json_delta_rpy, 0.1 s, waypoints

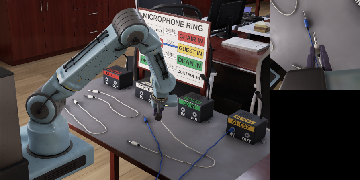R 502 -127 85, 25 36 -90, 82 -58 -1, 12. Base. Camera -639 -1116 814, 66 64 -39, 70 -71 1

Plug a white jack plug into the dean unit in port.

{"arm": {"position": {"x": 47.3, "y": 7.5, "z": -3.3}, "rotation": {"roll": 0.0, "pitch": -0.3, "yaw": -26.9}, "grip": 0.01}, "base": {"forward": 0.0, "left": -0.4, "turn_left": 0.0}}
